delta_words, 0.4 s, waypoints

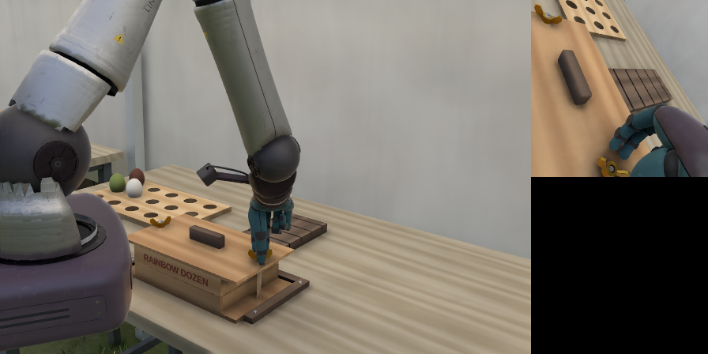R 4 416 905, 1 100 1, -2 -1 100, 31, tips 15 24 125, 24 70 125, 7 68 126, -10 42 58, -22 41 52. Base. Camera 515, 1 29 96, 100 -3 0

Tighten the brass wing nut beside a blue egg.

R left 1 up 4 away 7 tipnear 1 tipleft 1 open 16t500492500i500507500m500509500r500499505l500499505 B500500500
